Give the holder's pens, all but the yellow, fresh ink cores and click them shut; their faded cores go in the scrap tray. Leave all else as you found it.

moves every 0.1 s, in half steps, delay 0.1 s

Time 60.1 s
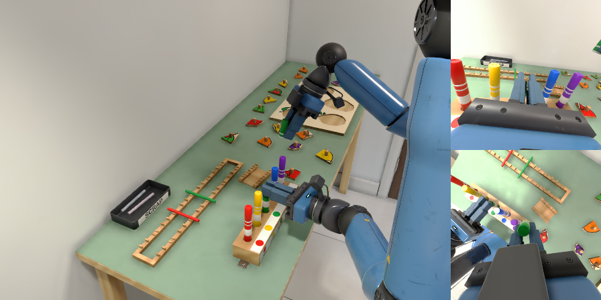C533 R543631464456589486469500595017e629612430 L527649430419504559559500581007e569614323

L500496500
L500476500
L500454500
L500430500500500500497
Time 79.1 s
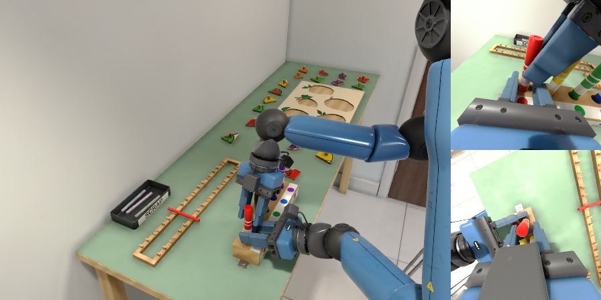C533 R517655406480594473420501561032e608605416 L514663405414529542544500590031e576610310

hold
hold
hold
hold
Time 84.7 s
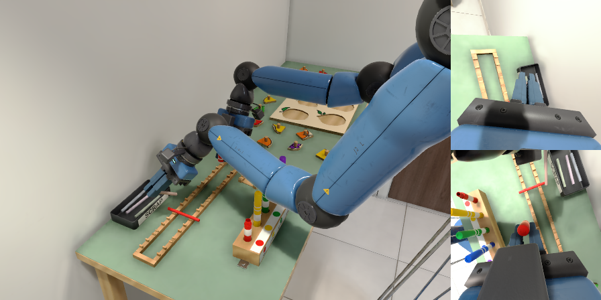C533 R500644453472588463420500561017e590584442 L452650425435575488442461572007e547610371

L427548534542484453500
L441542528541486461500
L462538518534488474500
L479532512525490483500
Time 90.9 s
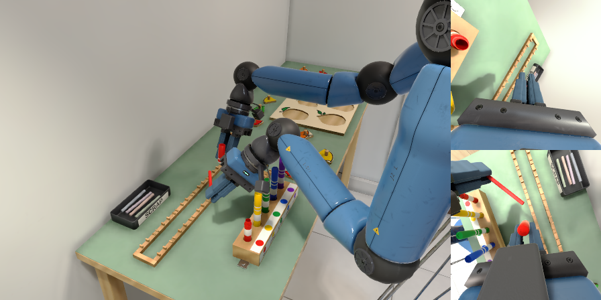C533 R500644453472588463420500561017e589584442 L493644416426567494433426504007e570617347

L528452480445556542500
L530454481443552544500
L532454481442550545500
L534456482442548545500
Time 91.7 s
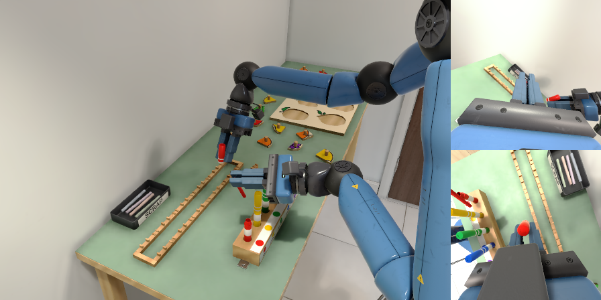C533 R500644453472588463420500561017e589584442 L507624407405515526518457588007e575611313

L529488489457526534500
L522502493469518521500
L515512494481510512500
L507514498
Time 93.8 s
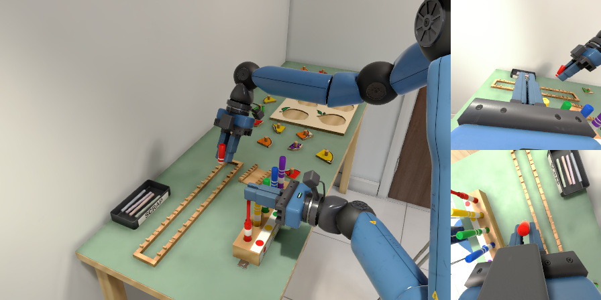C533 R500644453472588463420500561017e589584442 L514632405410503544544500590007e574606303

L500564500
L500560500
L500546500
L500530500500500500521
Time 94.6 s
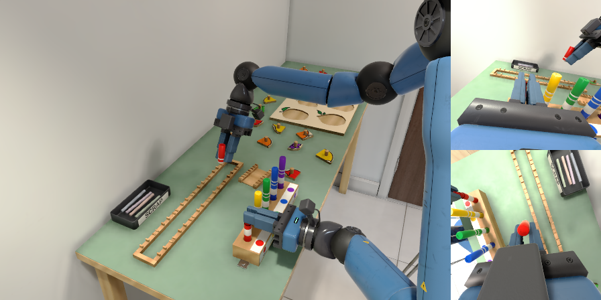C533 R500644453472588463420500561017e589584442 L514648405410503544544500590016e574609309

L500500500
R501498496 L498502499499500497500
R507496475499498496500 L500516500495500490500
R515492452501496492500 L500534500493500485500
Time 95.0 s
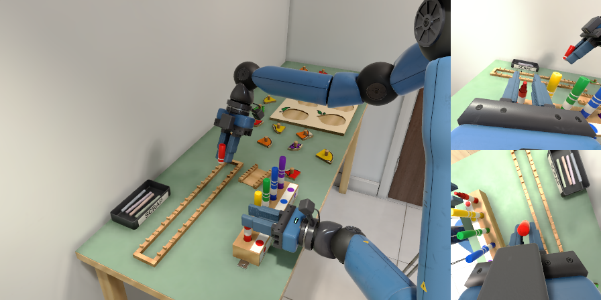C533 R501644452472589463420501561017e590584442 L514649405410505544544500590028e574609309

R524486426503496491500 L497548501488500479500
R531484405504496489500 L497552501488500475500
R536480392505496491500 L500546500491500478500
R539478387508498494500 L501536498491500482472
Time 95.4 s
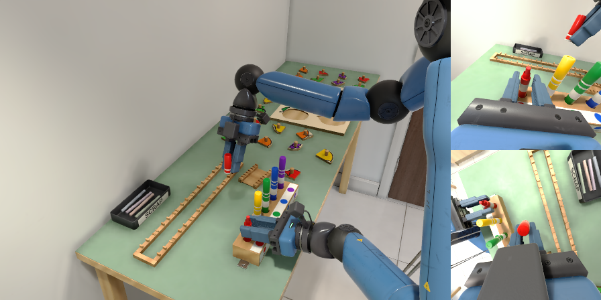C533 R506641434480591465419505558017e593591433 L514659405412523543544500590028e575609309

R540480385510502497500 L501518498
R538486390509504499500 L500504500
R531508416506502502500
R523532447504502501500
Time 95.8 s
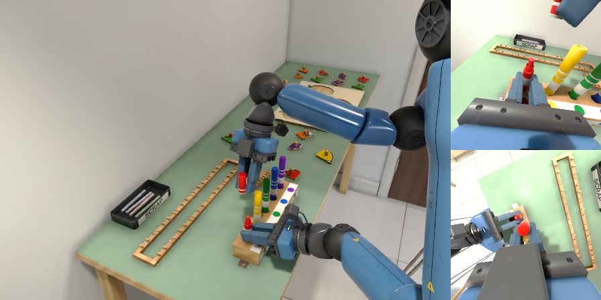C533 R515637410480594472420501560017e602601420 L514663405414529542544500590017e576610310

R511546474
R502548494
R500532500
R500514500
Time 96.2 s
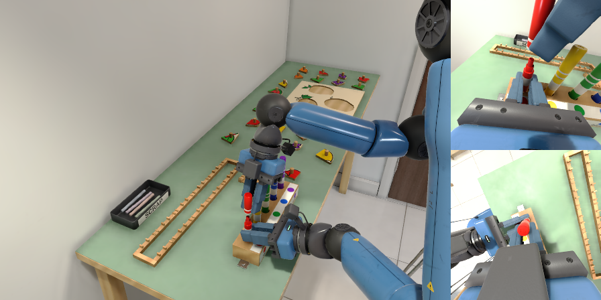C533 R517647406480594473420501560017e607604416 L514663405414529542544500590016e576610310

R500504500
hold
hold
R501510503
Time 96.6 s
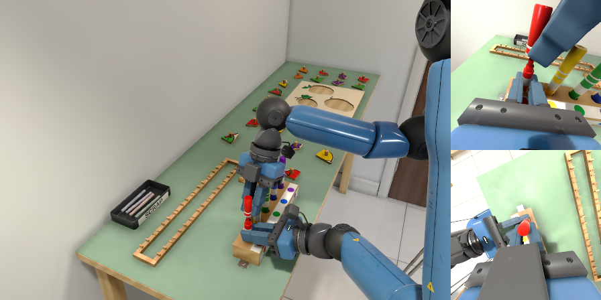C533 R517648405480594473420501560017e608604416 L514663405414529542544500590016e576610310

R501522503
R502522501
R500516500
R500514500
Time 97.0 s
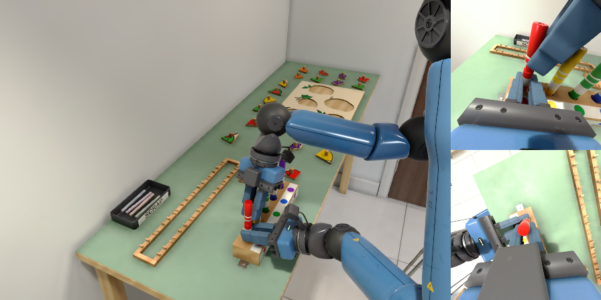C533 R517652406480594473420501560017e608605416 L514663405414529542544500590016e576610310

R500512500
R502508501
hold
hold
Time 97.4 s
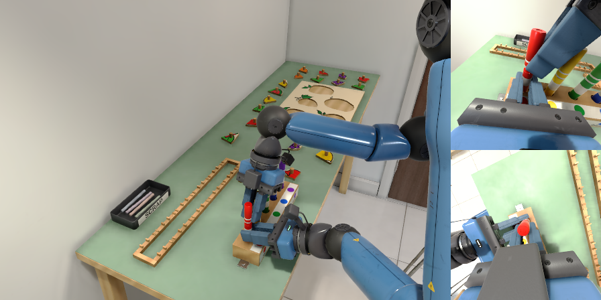C533 R517653406479594472420500560017e609605417 L514663405414529542544500590016e576610310

R500514500
R500520500
R500522500
R502526501
R500526500
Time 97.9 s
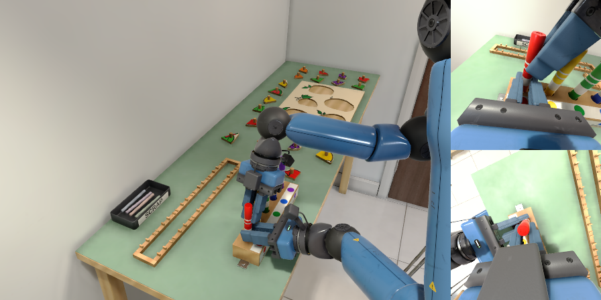C533 R517654406479594472420500560017e609605417 L514663405414529542544500590016e577610310

hold
hold
hold
R502506501
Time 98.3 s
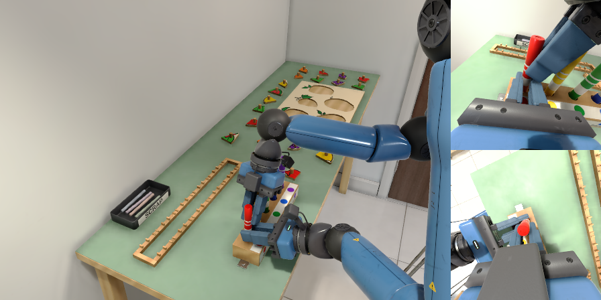C533 R517655406479594472420500560017e609605417 L514663405414529542543500590016e577610310

R502494501
R500492500
hold
hold
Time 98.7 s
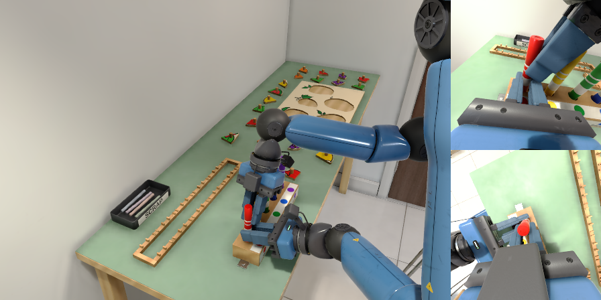C533 R517655406480594473420501560017e609605416 L514663405414529542544500590016e576610310

hold
R500494500499500502515 L500504500500500500515
hold
hold
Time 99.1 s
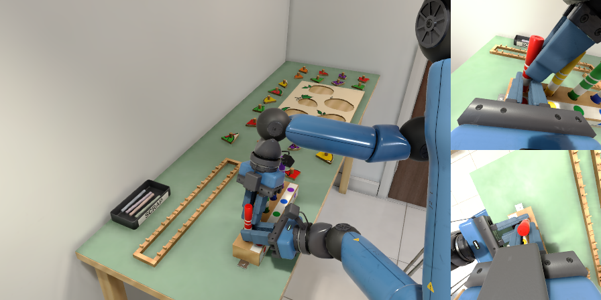C533 R517654406480594473420500560017e609605416 L514662405414528542544500590016e576610310

R500496500 L499502502
hold
hold
R500498500 L503500497
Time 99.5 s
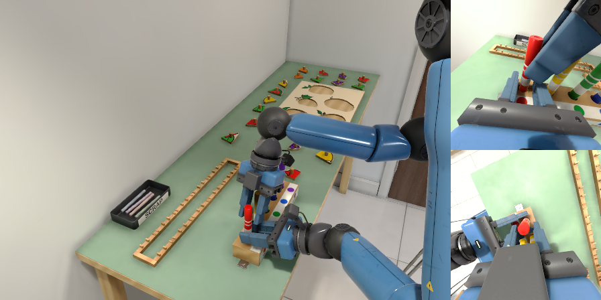C533 R517654406479594473420500560032e609605416 L514663405414529542544500590031e576610310

R500478500 L518500489
R500454500 L536498481499500497508
R500432500 L550490466495500490500
R500420500498500499508 L554478455489500482500
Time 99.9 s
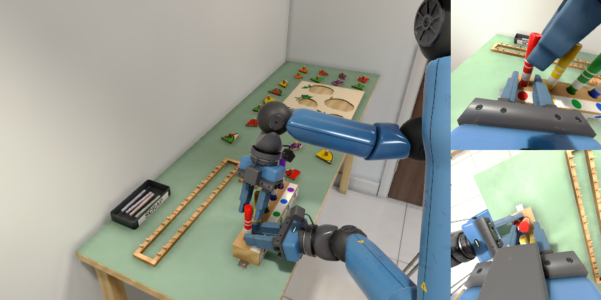C533 R517649406479594473420500561032e608605416 L518663403414530542544500590031e573609307

R503420510486500510500 L545466450486500474500
R508432520474500519500 L534458450486500472500
R514452526474500519500 L525462460490500480500
R512468525480500516500 L518472472493500489500
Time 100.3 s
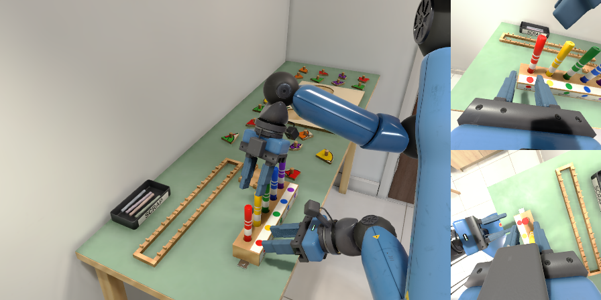C533 R518632408473589464420500561032e609605419 L528656392421548539544500590039e563602295

R507486515489500509500 L509484486498500495500
hold
hold
hold
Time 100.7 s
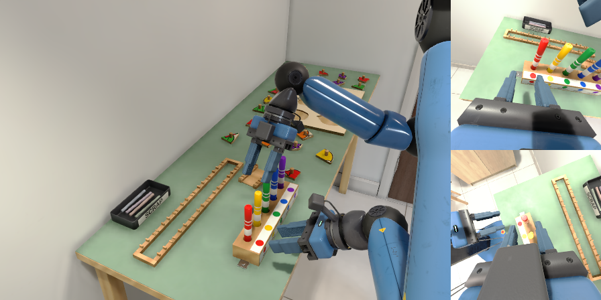C533 R520628411466583456420500561040e613607422 L530652389424553537544500590039e559599291

hold
hold
hold
hold
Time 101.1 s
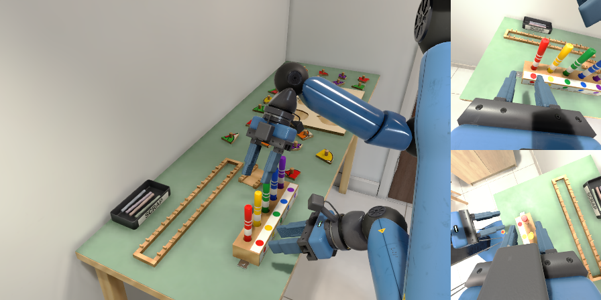C533 R520628411466583456420500561040e613607422 L530652389424553537544500590039e559599292

hold
hold
hold
hold
hold
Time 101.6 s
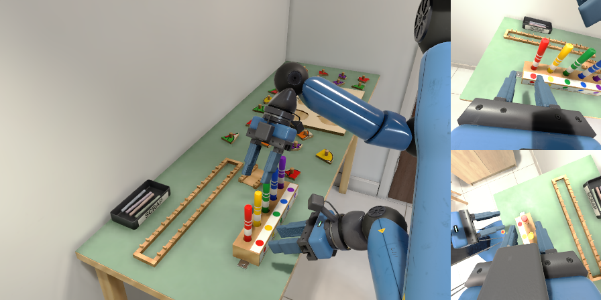C533 R520628411467583456420500561040e613607422 L530652389424553537544500590039e559599292

hold
hold
hold
hold
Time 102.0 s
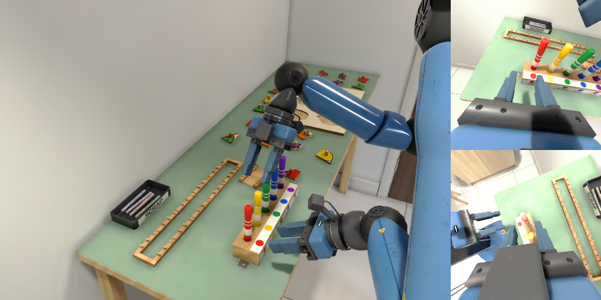C533 R520628411467583456420500561040e613607422 L530652389424553537544500590039e559599292

hold
hold
hold
hold
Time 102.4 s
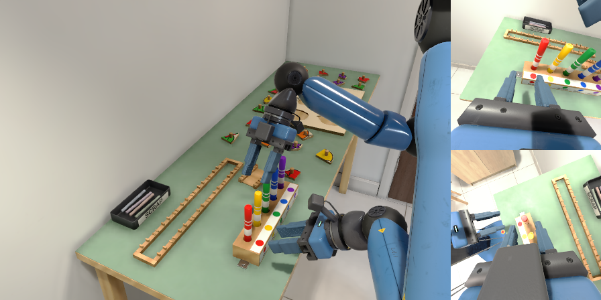C533 R520628411467583456420500561040e613607422 L530652389424553537544500590039e559599292

done
